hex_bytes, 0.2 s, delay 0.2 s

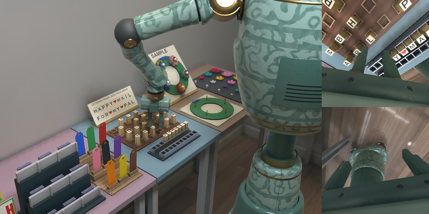R 634 838 1532, 0 100 0, 99 0 -10, 110. L -13 849 1381, 0 100 0, 98 0 -18, 32. Base. Camera 924, 0 49 87, 100 -1 0

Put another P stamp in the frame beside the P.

8008008008008008000009936EF8028097FF3E7B63800800800
